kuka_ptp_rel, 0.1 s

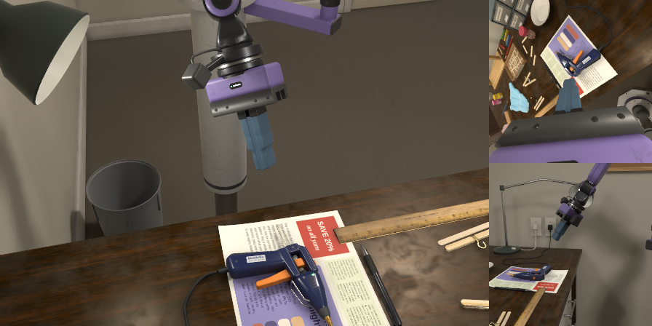R joints 65 -120 45 102 -70 -2 -62, 341 306 918, 29 48 -83, 22 -88 -43, 0. Camera 786 550 1358, -64 -40 -66, -52 85 0

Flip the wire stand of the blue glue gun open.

PTP_REL {A1 -0.08, A2 0.33, A3 1.73, A4 -1.67, A5 7.07, A6 -0.77, A7 -9.83}
